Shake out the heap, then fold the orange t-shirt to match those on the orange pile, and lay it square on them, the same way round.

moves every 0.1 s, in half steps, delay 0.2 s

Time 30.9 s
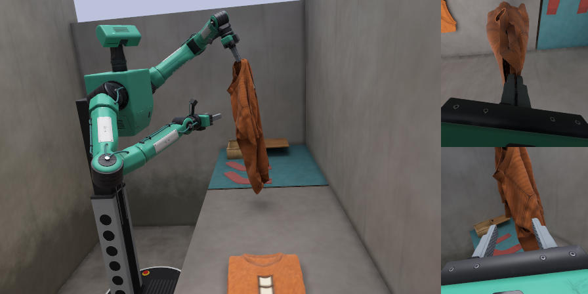C516 R491563620559500581581500441061e401581504 L528508665537593496534490594003e469481750

R538492530497490500500
R548490536496488502500e580464511
R550492537496490502503e577470518 L500498503
R547492540496490502500
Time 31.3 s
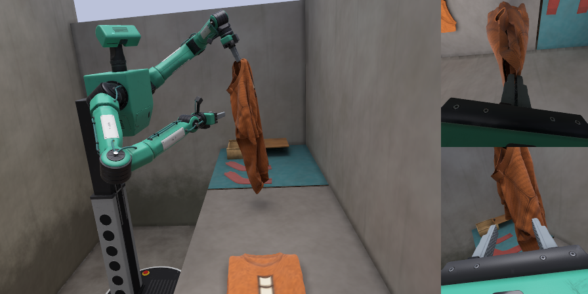C516 R497562624555501584584499445061e409578505 L528508665538593496534490594003e469481750

R547490537496490502500
R545490536496490502500
R545490536496490502500
R545492536496490502500
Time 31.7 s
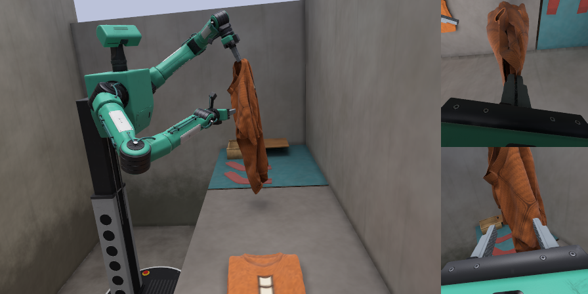C516 R508561631548505588588499452064e424573509 L528508665537593496534490594003e469480750

R547492537497490503503
R548492536497490503500
R544490532497490500500
R524494521497494500500
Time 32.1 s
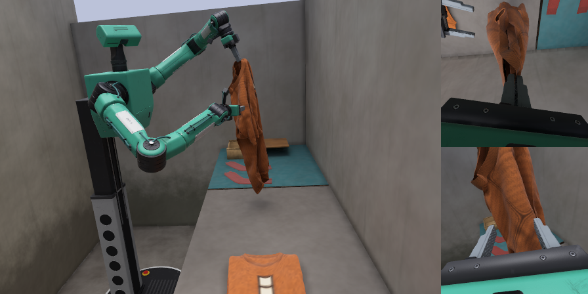C516 R519560639541507591591500459067e436576519 L528508665537593496534490594003e469480750

hold
hold
hold
hold
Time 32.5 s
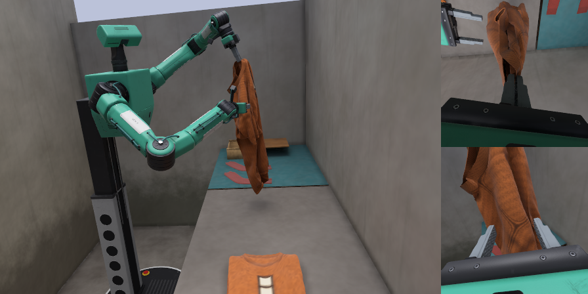C516 R524559643537509592593500463067e442577526 L528508666537593496534490594003e469480750

R499498502
R500498503
hold
R497498500
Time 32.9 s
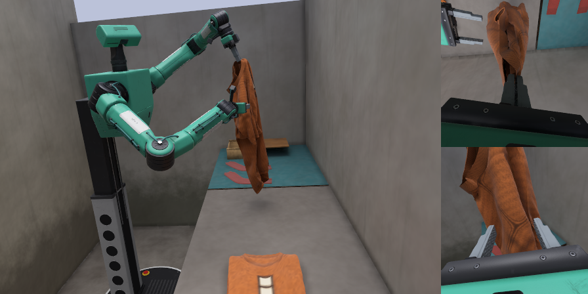C516 R524559642537509592593500463067e442577526 L528508665537593496534490594003e469480750

hold
hold
hold
hold
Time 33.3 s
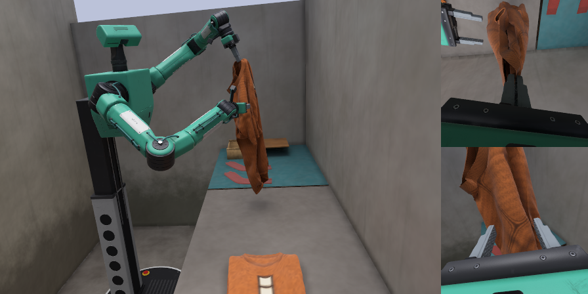C516 R525559642537509592593500463067e442577526 L528508666537593496534490594003e469480750

hold
hold
hold
hold
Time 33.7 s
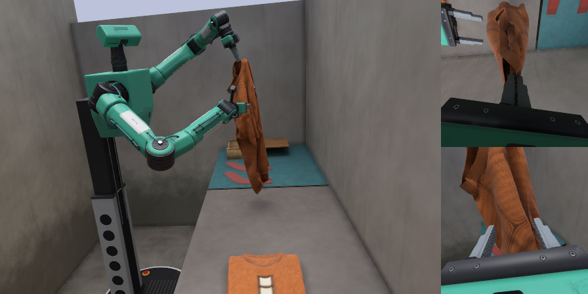C516 R525559642537509592593500463067e442577526 L528508666537593496534490594003e469480750

hold
hold
hold
hold
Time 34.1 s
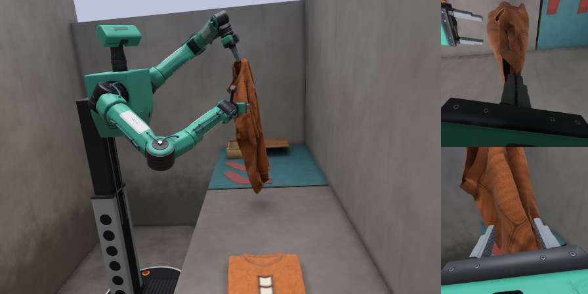C516 R525559642537509592593500463067e442577526 L528508666537593496534490594003e469480750

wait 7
R502498513
R508498525
R510498532
R510500532e522496524
R510500532e522496524
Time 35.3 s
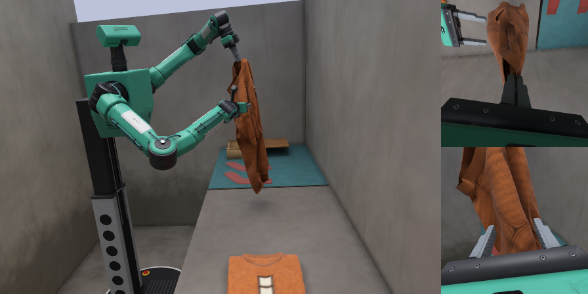C516 R526559646537509592593500463067e444577528 L528508665537593496534490594003e469480750

R508498528e519500524
R501498517e513502516
Re505502507
R497498500502500501497
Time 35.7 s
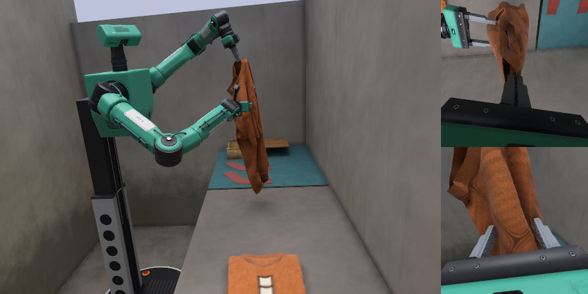C516 R529559652537509592593500463067e448576533 L528508666537593496534490594003e469480750

R497498500502500501509
hold
hold
hold
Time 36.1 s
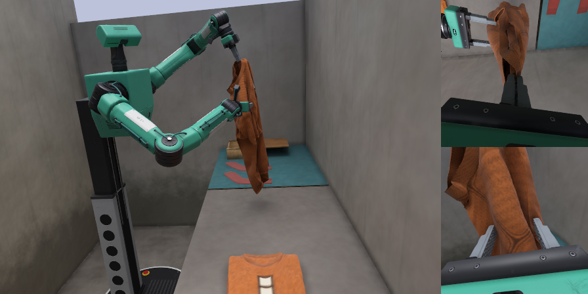C516 R529559652537509592593501463066e449576533 L528508665537593496534490594003e469480750

hold
hold
R493496499
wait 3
R497498500500500500460
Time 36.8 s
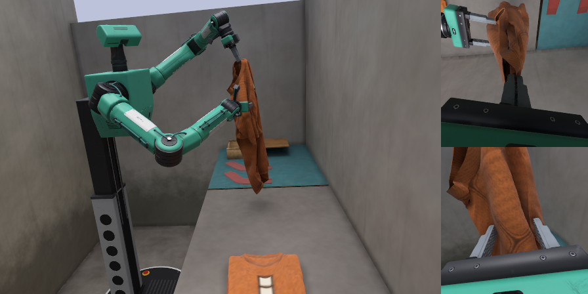C516 R528559652537509592593501463066e449576533 L528508666537593496534490594003e469480750

R497498500500500500490
R497498500500500500490
R497498500500500500490
R497498500498500499490
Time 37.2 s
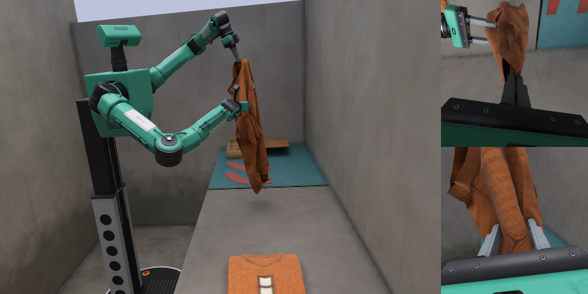C516 R528559652537509592593501463056e449576533 L528508666537593496534490594003e469480750

R496498502500500497490
R494498500501500498490
R494498500500500500490
R497496500500500500490
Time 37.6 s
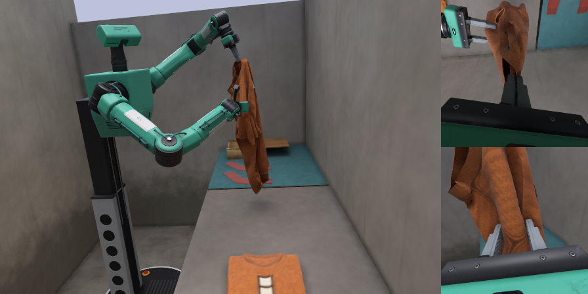C516 R528559652537508592593500463030e449577533 L528508666537593496534490594003e469480750

R497496500500500500490
R497498500500500500490
R497498500500500500490
R497498500500500500494
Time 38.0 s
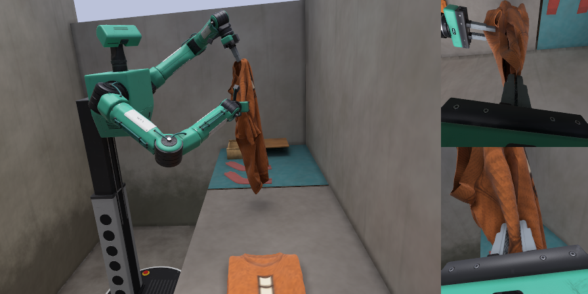C516 R528559652537508593593500463019e448577533 L528508666537593496534490594003e469480750

R496498502500500500495
hold
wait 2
R497498500500500500490
hold
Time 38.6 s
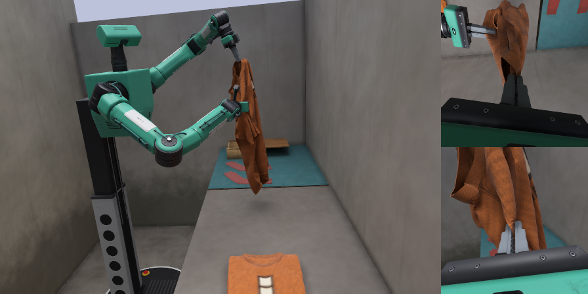C516 R528559652537508593593500463004e449577533 L528508666537593496534490594003e469480750

hold
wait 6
R492470485490502502500 L497506516500508494500
R489440470482502506500 L498514530501516490500
R487428463477500509500e515404460 L499516536502518488500
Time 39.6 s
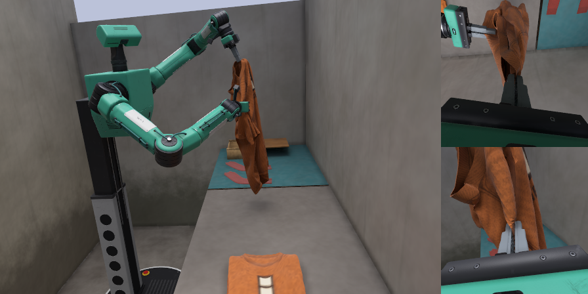C516 R528559652537508593593500463003e449577533 L528508666537593496534490594003e469480750

R484432466478498510500e513414472 L497516534502518488500
R486430464479500509500 L497516534501518490500
R487430463478500507500 L500516534501516490500
R488430461478500507500 L500516534502516488500
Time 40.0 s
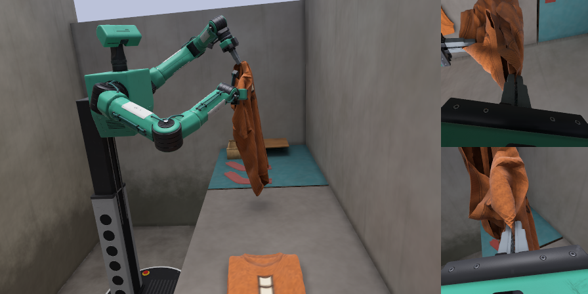C516 R526546645537524590593500462003e451558525 L528512672544590492544486589003e467485760

R487430466479500509500 L498518530502518488500
R489428485479500509500 L494518519501518490500
R490426505479498509500e528420526 L494520508501518493500e491520526
R493424515477498509500 L493520502500520494500e493518520
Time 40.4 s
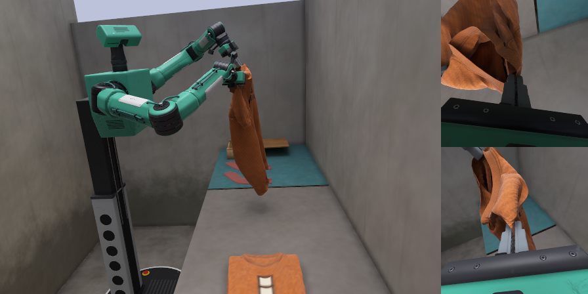C516 R525534637535539585592500462003e452543521 L529515679549586487553482583003e463491769

R494422513478500507500 L492520501498520493500
R491424513479500509500 L492522501498518493500
R490424512479500509500 L492522501498518493500
R491422511479500509500 L490520499498518493500
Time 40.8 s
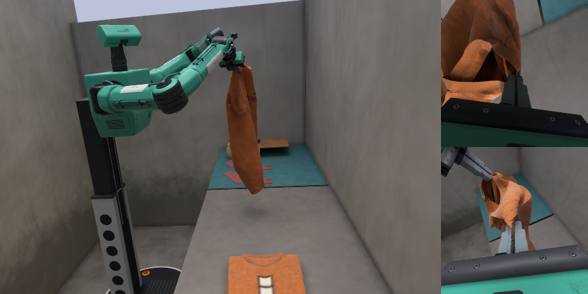C516 R523516638531556576593499463003e458525527 L528520680551583479565479573003e461495775

R491426511481500507500 L490518499500518494500
R492454506489502504500 L493510499
L496502499500504497500
R497498495500500500500
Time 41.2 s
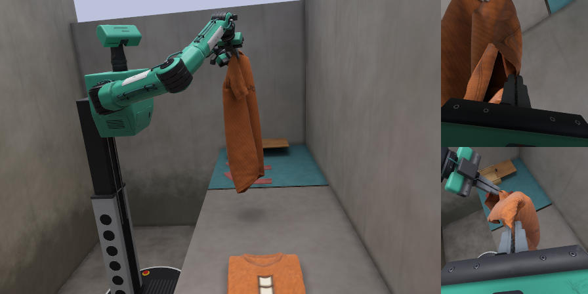C516 R522500641527570567593500463003e462509538 L527525681552580471573476564003e459500780

L497498495500500500500
hold
hold
hold
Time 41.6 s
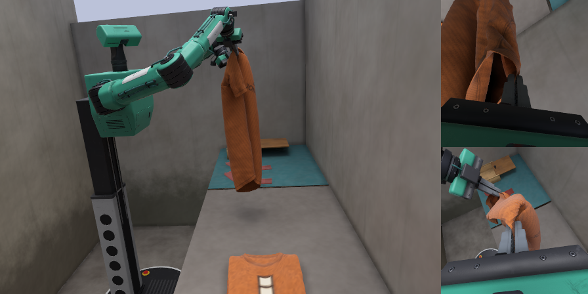C516 R522498641527571565593500462003e462507539 L527526681552580470574476563003e459501780

hold
L495498496
L495498496
hold
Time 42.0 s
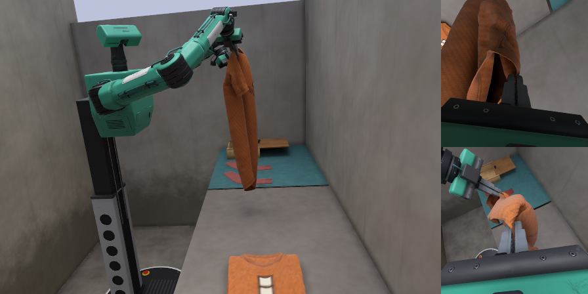C516 R522498641527571565593500462003e462507539 L527526681552580470574476563003e459501780

hold
hold
L496498499500500500538
hold
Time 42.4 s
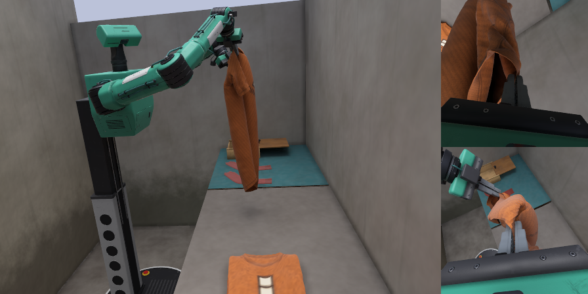C516 R522498641527571565593500462003e462507539 L527526681552580470574476563003e459501780

hold
hold
hold
L498498499
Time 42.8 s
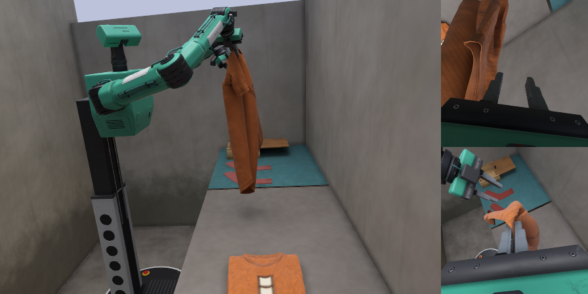C516 R522498641527571565593500462003e462507539 L526526681552580470574476563041e459501780

hold
hold
hold
hold
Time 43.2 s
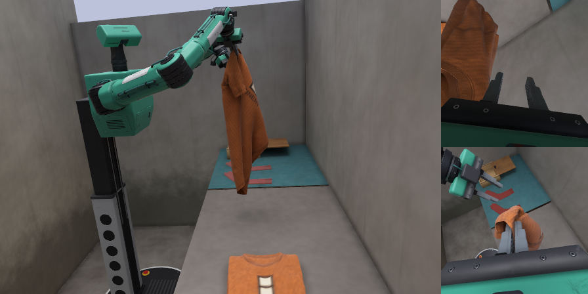C516 R522498641527571565593500462003e462507539 L527526681552580470574476563041e459501780

hold
L495498496
hold
hold
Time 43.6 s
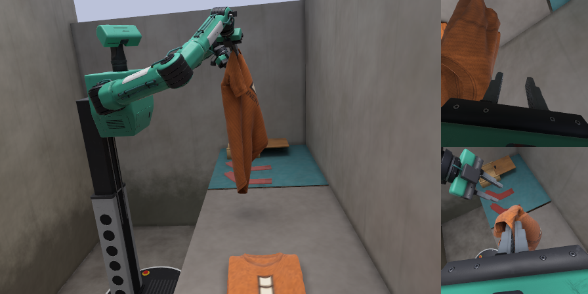C516 R522498641527571565593500462003e462507539 L527526681552580470574476563041e459501780

hold
L486504517490508502506
L476512535479516506513
L471514546475520508500
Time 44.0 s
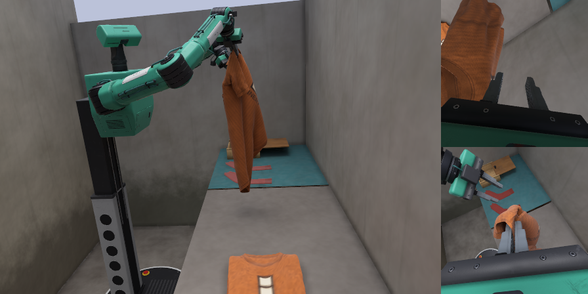C516 R522498641527571565593500462003e462507539 L527526680552580470574476563041e459501780

L471514549474520509506
L472514545474520509500
L473520538475520508500
L476542519476516501500
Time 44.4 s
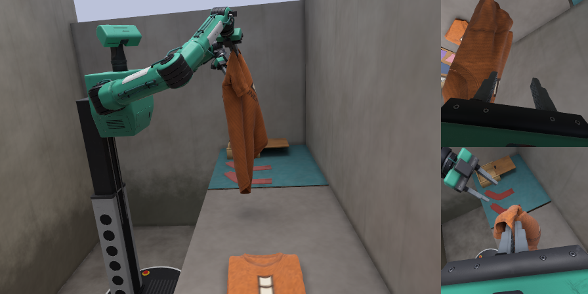C516 R522498641527571565593500462003e462507539 L522529689542576450582490556060e449512792

L479566500475510492500
L478578495476508488500
L477580496476508488504e458538522
R496496499 L477580496475508489500e462532517
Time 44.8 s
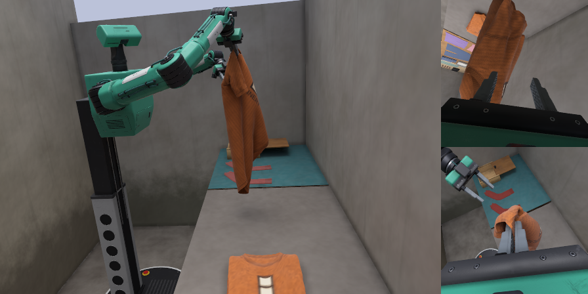C516 R522498641527571565593500462003e462507539 L518536695535567434588500547060e438523801

L477580496475508489500
L478580495476508488500
L478578495478508489500
L480574496478508489500
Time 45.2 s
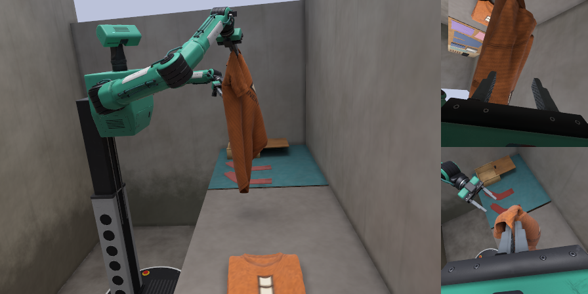C516 R522498641527571565593500462003e462507539 L513557694536548420591501541064e428531806

L480570496478508489500
L479568497479508490503
L479568497479508490500
L481554497484506491500
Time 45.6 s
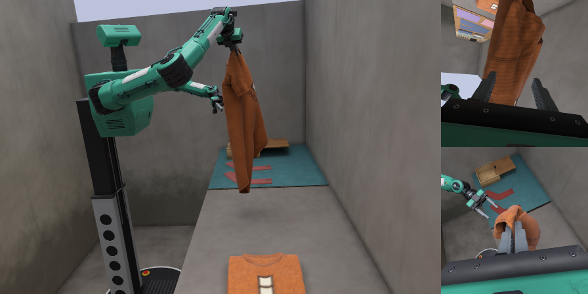C516 R522498641527571565593500462003e462507539 L510572694535532412593501537064e424539807

L491528498491502495500
hold
hold
hold
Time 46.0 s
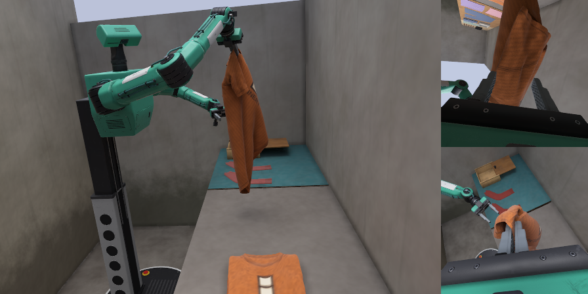C516 R522498642527571565593500462003e462507539 L506585694532518407594500533065e423548806

hold
L496498499
hold
hold
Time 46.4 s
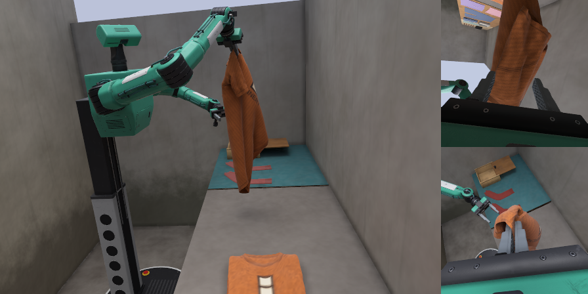C516 R522498641527571565593500462003e462507539 L506585694532518407594500533067e423548806

hold
hold
hold
L497498495
hold
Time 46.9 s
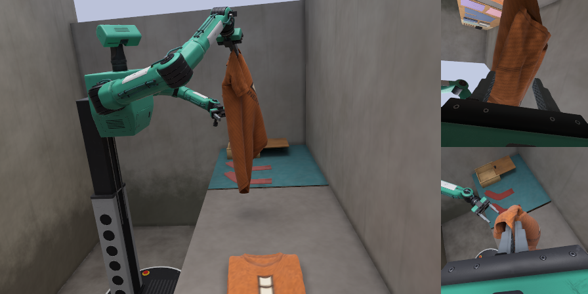C516 R522498641527571565593500462003e462507539 L506585694532518407594500533067e423548806

hold
hold
hold
hold
hold
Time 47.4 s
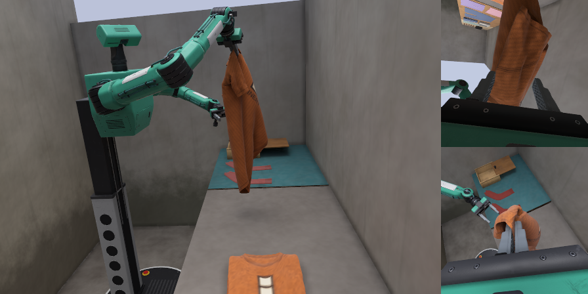C516 R522498641527571565593500462003e462507539 L506585694532518407594500533067e423548806

hold
hold
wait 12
R503498497501508498500 L502494488500496500500
R508498496501518498500 L508490481500490500497
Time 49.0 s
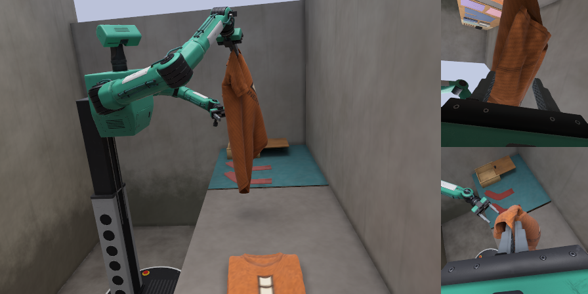C516 R522498641527571565593500462003e462507539 L506585694532518407594500533067e423548806

R512496495500520500500e494484500 L509488477500488500500
R511496493500520500500 L508488478500488500500e519500493
R510496495501522498500 L510488479500488500500e519502493
R508498496500522500500 L509488477501490498500
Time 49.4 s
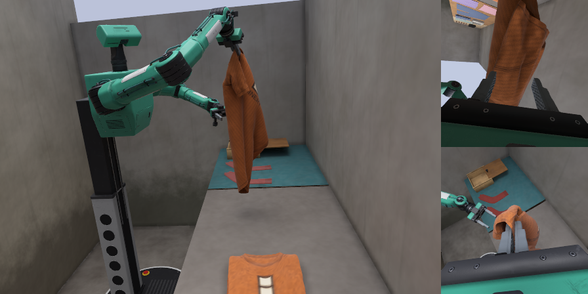C516 R525498641534571562588500452003e461505539 L508583690538518409592500539064e424549805

R511498496500520500500 L509490477500490500500
R511496496501520498500 L511488478498488499497
R511498496501520498500 L511488478498488499500
R510496495500520500500 L508490478500488500500
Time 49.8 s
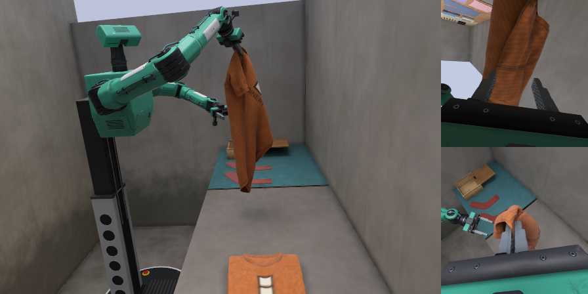C516 R528498641544571556579500438003e460501539 L511581686546518413589500546062e428549804

R510498495500522500500 L508488478500488500500
R510498495500522500500 L508488478500488500500
R510498495500520500500 L509488477500488500500
R510496495501520498500 L511488478500488500497
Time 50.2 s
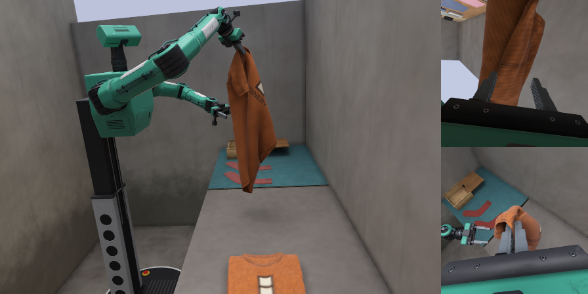C516 R531498640552571548568500427003e460499540 L514579681553517417584500554061e431551802

R510496495501520498500 L509490477500488500500
R508496494500520500500 L508490478501488498500
R508498494500522500500e500482513 L510488479501490498500
R508498494501522498500e500480516 L510488479500490500500
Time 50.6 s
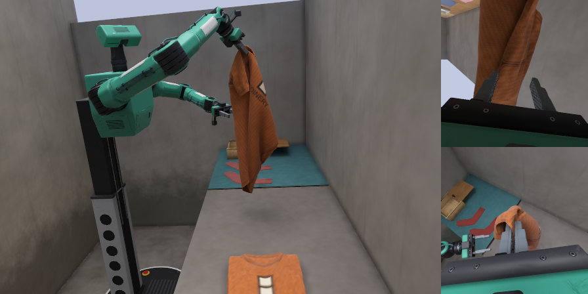C516 R534498640559571540556500417003e460496542 L517577677561518422579500562058e436553800

R508496496501520498500 L508488478500488500500
R507498495500518500500 L507490480500488500500
R504498495500512500500 L503492487
hold
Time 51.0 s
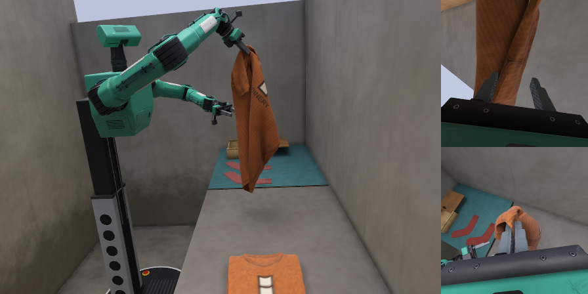C516 R537498640564570531543501410003e460492545 L519575672567518428573500568058e442555796

L497498497
hold
R495496496
hold
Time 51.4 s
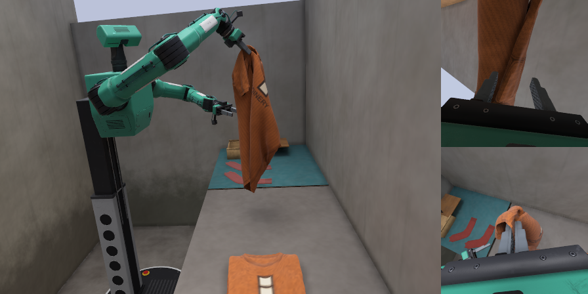C516 R537499639565570528539501408003e460491546 L520575671568518429572500569058e444555795

R497496495
R497498495
R497498495
hold
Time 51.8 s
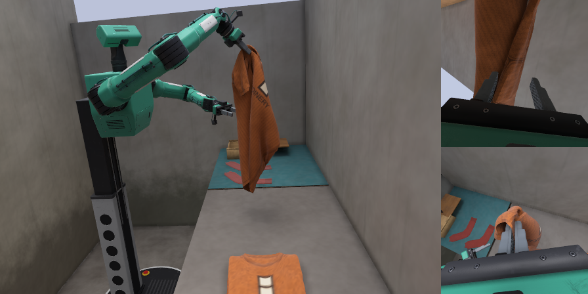C516 R538498639565570528540501408003e460491546 L520575671568518429572500569058e444555795

hold
hold
hold
hold
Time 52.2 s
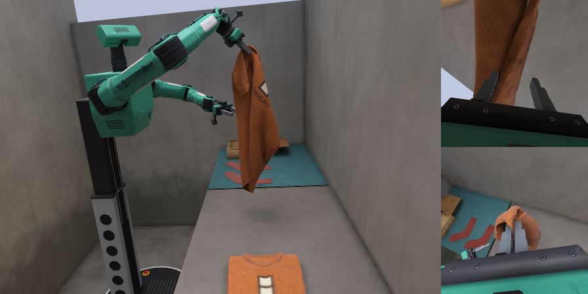C516 R538498639565570528540501408003e460491546 L520575671568518429572500569058e444555795

hold
hold
hold
hold
